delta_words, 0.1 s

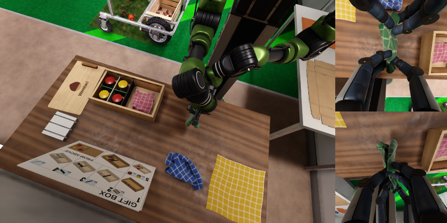R 167 575 269, 7 98 19, -94 0 33, 0, tips 0 -6 146, 12 8 147, -12 6 148. L 191 585 336, -13 95 -30, -94 -2 35, 0, tips 0 5 146, 12 -5 147, -12 -5 148. Base. Camera 813, 6 91 41, 100 -7 0

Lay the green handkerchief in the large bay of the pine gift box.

R left 2 up 1 near 7 tipnear 5 tipleft 2t500510496i500492497m500491496 L left 3 down 5 near 9 tipnear 4 cw 1 tipleft 4 open 1t500478488i500516492m500518491 B500500500
